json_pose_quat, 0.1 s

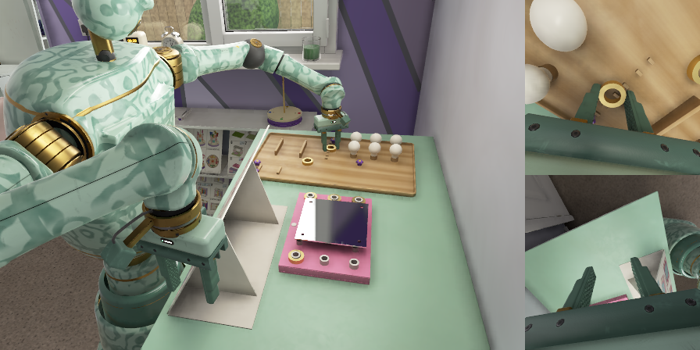R 395 -373 281, 0 0 -100, -99 17 0, 53. L 523 532 19, 2 -1 -100, -91 -41 -1, 36. Base. Camera 603 -707 700, -22 81 -54, 97 22 -7
{"right": {"position": [0.395, -0.373, 0.281], "rotation": [0.000, -0.643, 0.766, 0.001], "gripper": 0.053}, "left": {"position": [0.523, 0.532, 0.019], "rotation": [0.000, -0.840, 0.542, -0.013], "gripper": 0.036}, "base": [0.000, 0.000, 0.000]}

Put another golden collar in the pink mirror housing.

{"left": {"position": [0.523, 0.532, 0.025], "gripper": 0.026}}
